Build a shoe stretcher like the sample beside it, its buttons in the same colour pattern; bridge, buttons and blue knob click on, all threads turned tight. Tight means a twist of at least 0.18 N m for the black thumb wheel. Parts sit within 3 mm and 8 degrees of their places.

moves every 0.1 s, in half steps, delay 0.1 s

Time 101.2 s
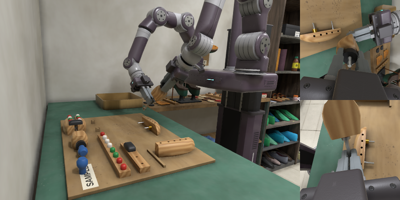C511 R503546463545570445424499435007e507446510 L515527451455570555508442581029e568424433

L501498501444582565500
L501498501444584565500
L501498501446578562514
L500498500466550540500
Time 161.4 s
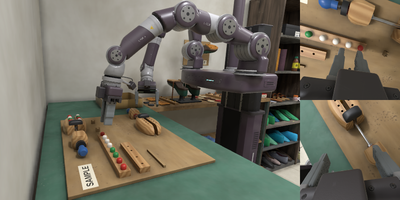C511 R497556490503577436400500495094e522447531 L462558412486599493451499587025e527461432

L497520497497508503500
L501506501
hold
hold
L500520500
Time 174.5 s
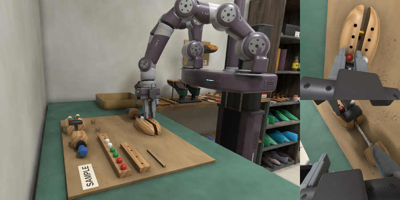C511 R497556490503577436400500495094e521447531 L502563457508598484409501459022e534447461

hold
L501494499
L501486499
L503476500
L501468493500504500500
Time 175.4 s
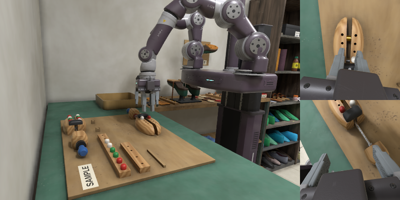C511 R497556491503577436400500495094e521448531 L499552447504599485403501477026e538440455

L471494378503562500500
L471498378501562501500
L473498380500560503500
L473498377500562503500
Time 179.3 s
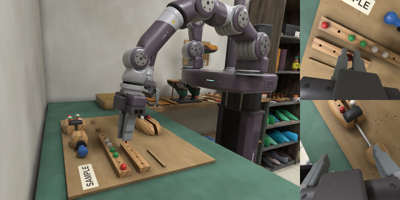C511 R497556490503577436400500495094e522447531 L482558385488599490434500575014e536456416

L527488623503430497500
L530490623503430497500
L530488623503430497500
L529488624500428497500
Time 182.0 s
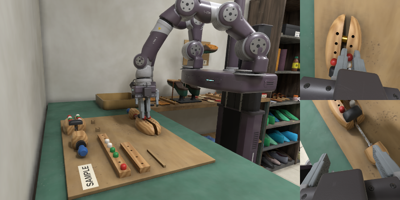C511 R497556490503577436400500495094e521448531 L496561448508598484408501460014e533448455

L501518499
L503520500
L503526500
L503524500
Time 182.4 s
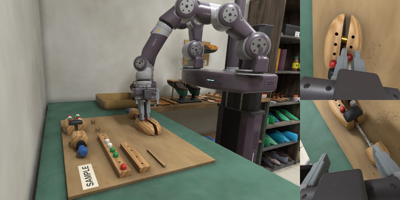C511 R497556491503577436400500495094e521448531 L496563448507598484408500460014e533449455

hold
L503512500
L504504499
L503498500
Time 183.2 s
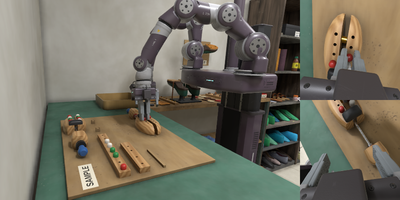C511 R497556490503577436400500495094e521448531 L496563448508598484408501460015e533449455

hold
L501502499
L503508500500500500510
L503506500500500500508
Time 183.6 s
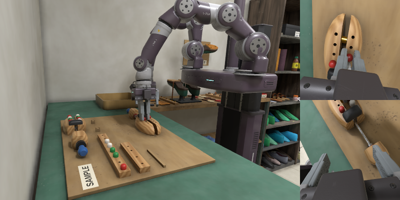C511 R497556490503577436400500495094e521447531 L496563448507598484408500460015e533449455

hold
hold
L503500500
L503494500
L504486499
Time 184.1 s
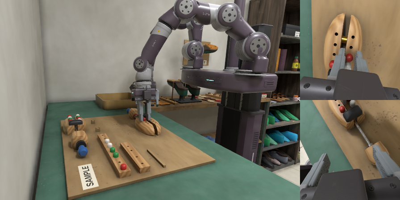C511 R497556490503577436400500495094e521448531 L496563448507598484408500460023e533450455

L503476500
L500468494500504500500
L491454469503522500500
L480448438506544500503
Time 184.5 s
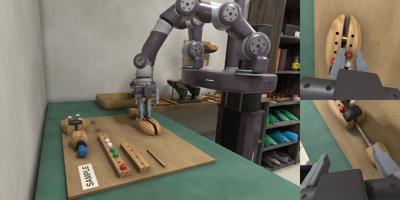C511 R497556490503577436400500495094e521448531 L496559448507598484408500461023e534447455

L470462414507560499500
L464482400506568497500
L460494395504572499500
L460498395503572500500
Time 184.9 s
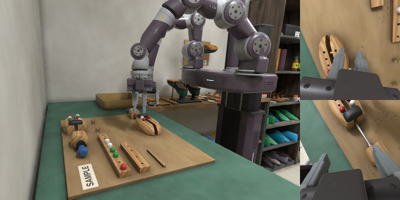C511 R497556490503577436400500495094e521448531 L490551432502599487400502500026e536443444

L463498395501572501500
L463498395500572503500
L462502397500572503500
L463512398499572504500
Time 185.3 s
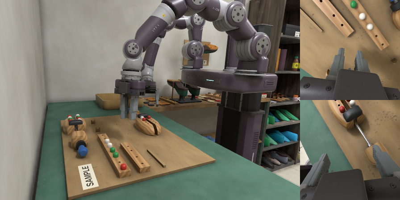C511 R497556490503577436400500495094e522447531 L482551413497599490410502544026e534448431

L466530410497570506500
L471546424496564504500
L481548451496544504500
L491538480497522503500
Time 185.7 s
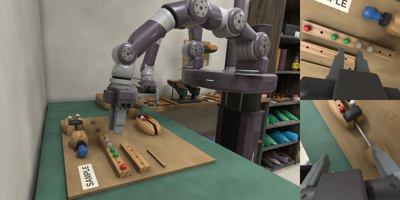C511 R497556490503577436400500495094e522447531 L474556392490599494444500583026e533461419

L497522497
hold
hold
hold
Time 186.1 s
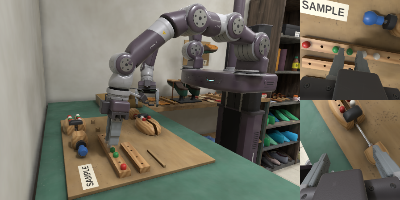C511 R497556490503577436400500495094e522447531 L472563388488599494457500590026e532467417

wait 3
L501498501
hold
hold
L500520500
L499538499
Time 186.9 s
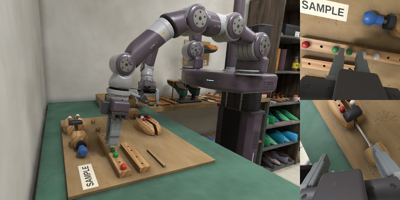C511 R497556490503577436400500495094e522447531 L472563388487599494457500590026e532467417

L500532500
L500514500500500500475
hold
hold
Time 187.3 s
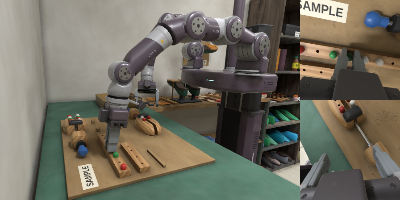C511 R497556490503577436400500495094e522447531 L472569388488599494457500590014e531473416

hold
hold
L503488500
L506476506500498500500
L518462535501478499500
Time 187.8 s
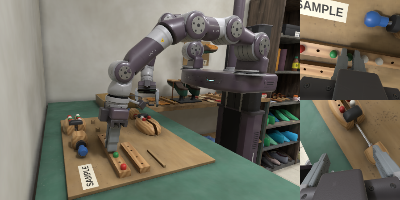C511 R497556490503577436400500495094e521448531 L472567388488599494457500590014e531472416

L536456569503456497500
L547462592503442497500
L551474602504432496500
L553484603504428496500
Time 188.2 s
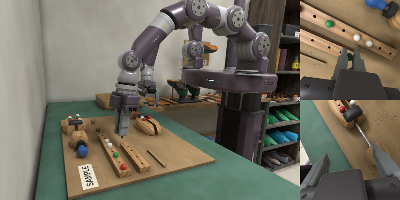C511 R497556490503577436400500495094e522447531 L479560403491599492430500571014e533458424

L553486600503428497500
L553484600501428499500
L555482603501428499500
L554484602501428499500
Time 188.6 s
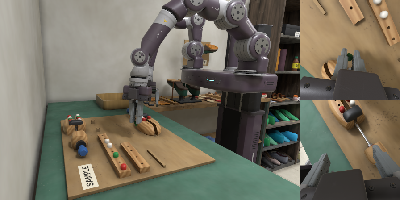C511 R497556490503577436400500495094e521448531 L488557421496599489405500532014e535447437

L554486602500428497500
L551486599499430499500
L547490589497436500500
L536500566497454500500
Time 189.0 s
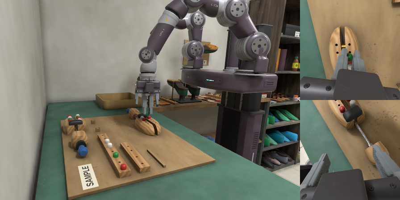C511 R497556490503577436400500495094e521448531 L500554445503599488403500475014e539440450

L520508540499474499500
L511508517
hold
hold
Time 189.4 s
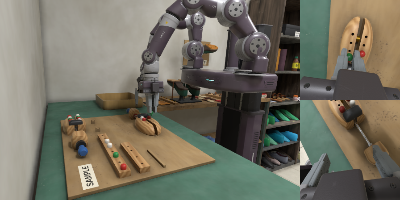C511 R497556490503577436400500495094e521448531 L504555452506599487409500459014e539440456

hold
hold
hold
L501510499
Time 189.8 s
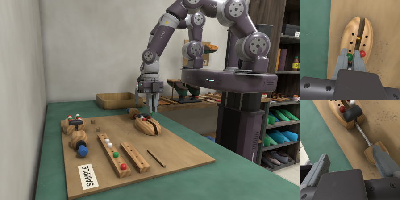C511 R497556490503577436400500495094e521448531 L504555452506599487409500459014e539440456

L500520497
L500522497
L501518499
L503516500
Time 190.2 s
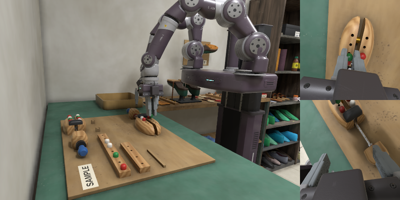C511 R497556490503577436400500495094e521448531 L504559452506599487409501459014e538443456

L503516500
L503518500
L503518500
L503520500
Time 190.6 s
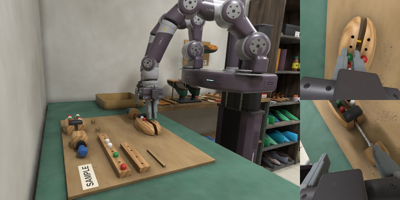C511 R497556490503577436400500495094e521447531 L504562452506599487409501459014e536445456

L501524499
L501524499
hold
L501512499
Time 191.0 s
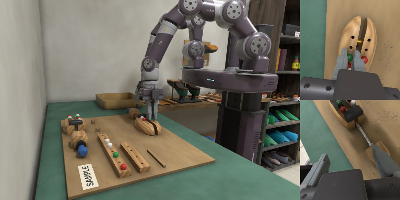C511 R498556491503577436400500495094e521448531 L504563452506599487409500459015e536446456

R499500499 L501504499
L501496499
L503490500
hold
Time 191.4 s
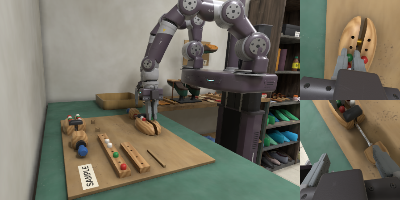C511 R497556490503577436400500495094e521448531 L504563452506599487409501459014e536446456

L503492500
hold
hold
L501502499
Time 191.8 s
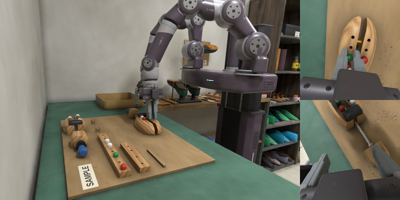C511 R497556490503577436400500495094e521448531 L504562452506599487409501459014e537445456

L501508499500498500510
L503506500501498501507
L503500500
L503492500
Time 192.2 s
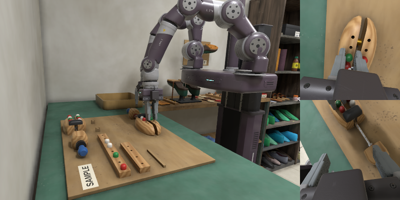C511 R497556490503577436400500495094e521448531 L504563452506599488409500459021e536446456

L501484499
L503476500
L500470494500504500500
L487456462500522500500
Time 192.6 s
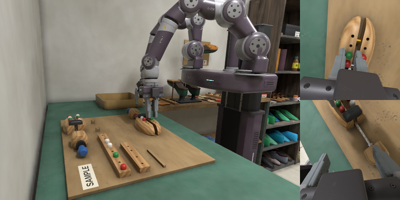C511 R497556490503577436400500495094e521448531 L504560452506599488409500459021e537444456

L476448425501540499509
L464462397503554500500
L459484383503560500500
L457496379501562501500
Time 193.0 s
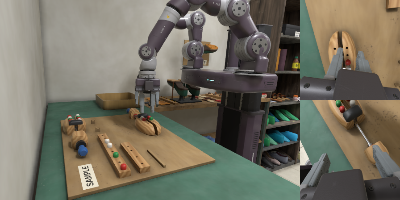C511 R497556490503577436400500495094e521448531 L497551435502599489401501489030e539439447

L456498380501564501500
L456498380499564501500
L457498379497564503500
L456502377497564503500
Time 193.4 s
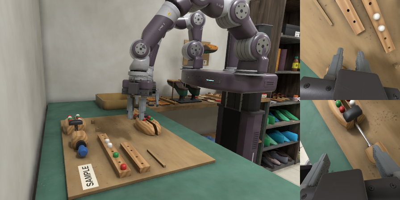C511 R497556490503577436400500495094e521448531 L488551410497599491406500534030e537444432

L456508380497564503500
L460528390494562503500
L464546405493558504500
L477550441496540504500
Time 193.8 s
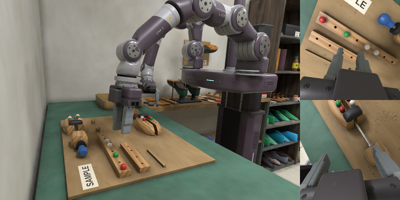C511 R497556490503577436400500495094e521448531 L479554388492599492427500569030e535456418

L490542470497520503500
L496524490497508503500
hold
hold
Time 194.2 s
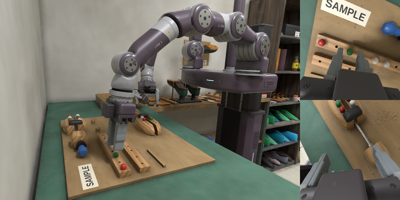C511 R497556490503577436400500495094e522448531 L476563380489599492442500582030e534468413

hold
L500518503
L499536501
L500532500
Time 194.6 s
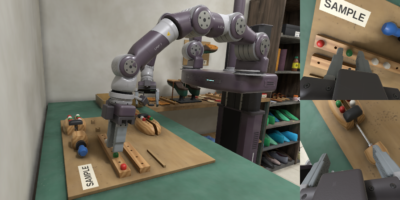C511 R497556490503577436400500495094e521448531 L476565380489599492442500582030e534469413

L500514500500500500470
hold
hold
hold
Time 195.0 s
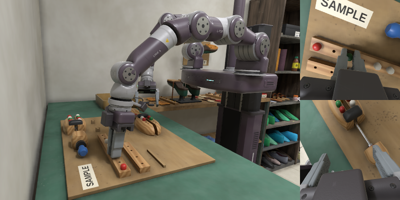C511 R497556490503577436400500495094e521448531 L476569380489599492442500582015e533473413

L501496501
L501486501
L506474508500496500500
L519462544501476499500
L530454583504452499500
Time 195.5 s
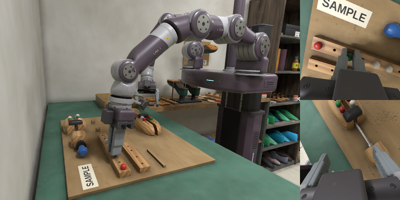C511 R497556490503577436400500495094e521448531 L476566380489599492441500581015e533471413

L539460609503434497500
L544472620504426496500
L546480621504424496500
L546482619503424497500
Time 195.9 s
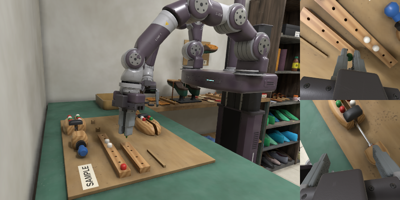C511 R497556490503577436400500495094e521448531 L483559401494599489413500549015e534454425

L546482621501424499500
L547482623500424500500
L546484619499426499500
L540488607499432499500
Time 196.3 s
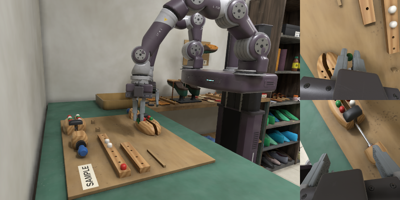C511 R497556490503577436400500495094e521448531 L491555423500599488400500503015e537445440

L531498579499452499500
L519508547499472499500
L509508520
hold
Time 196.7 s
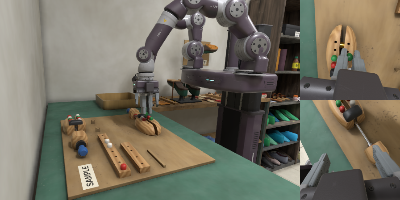C511 R497556491503577436400500495094e521448531 L498554443506599487408500461015e538442450

L503498500501498501500
hold
L503498500500500500500
hold
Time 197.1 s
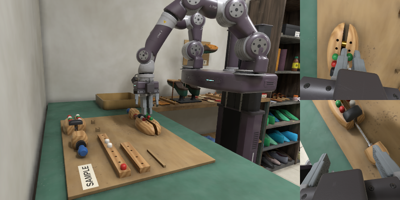C511 R497556490503577436400500495094e521448531 L498555444506599487409500459015e538443451

L501500499
L501512499
L504522499
L504522499
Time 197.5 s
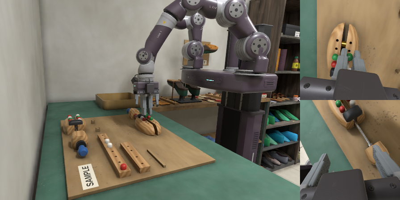C511 R497556490503577436400500495094e521448531 L498556444506599487409501459015e537443451

L503518500
L501516499
L503516500
L503516500
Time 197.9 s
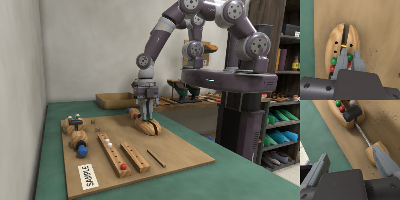C511 R497556490503577436400500495094e521448531 L499561443506599487409501459015e535447451

L503516500
L503520500
L503526500
L503526500
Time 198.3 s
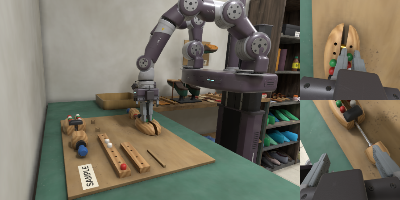C511 R498556491503577436400500495094e521448531 L499562443506599487409500459015e535448451

L503522500
L503512500
L503504500
L503498500
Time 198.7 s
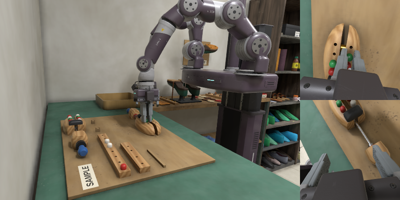C511 R497556490503577436400500495094e521448531 L499563443506599487409500459015e534449451

L503492500
hold
hold
hold
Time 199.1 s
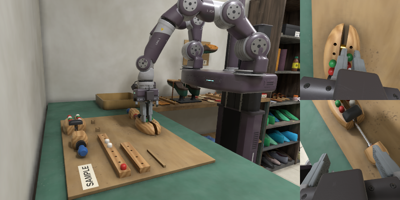C511 R497556490503577436400500495094e521448531 L498562443506599487409501459015e535448451

hold
L501500499
L501504499501500501510
L503504500501500501507
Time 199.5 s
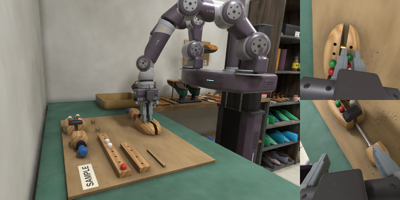C511 R497556490503577436400500495094e521448531 L499562443506599487409500459015e535448451

L503502500500500500500
L503500500
L503498500
L503492500
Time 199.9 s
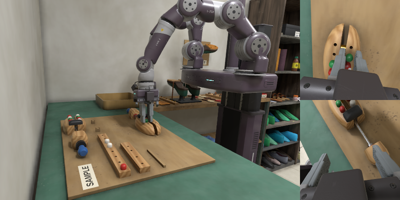C511 R497556490503577436400500495094e521448531 L498563443506599487409500459022e535449451

L503484500
L503476500
L499468496500504500500
L482456476503524500500
